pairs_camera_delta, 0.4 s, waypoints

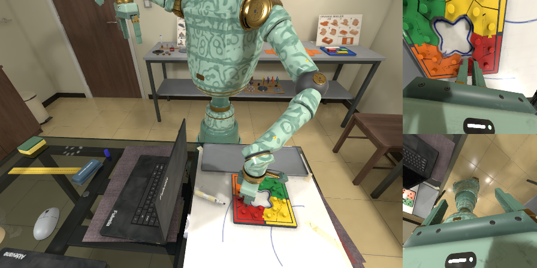R -285 -399 800, 3 78 63, -65 -46 60, 110. L 162 224 670, 2 78 63, -43 57 -70, 11. Base. Camera 1390, -3 -78 -63

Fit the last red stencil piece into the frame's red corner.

R: position x=+0 y=+0 z=+0 | L: position x=+1 y=+3 z=+1 rotation rx=+0.0 ry=+0.1 rz=+0.0 grip=-4 | base forward=+0 left=+0 turn_left=+0.0
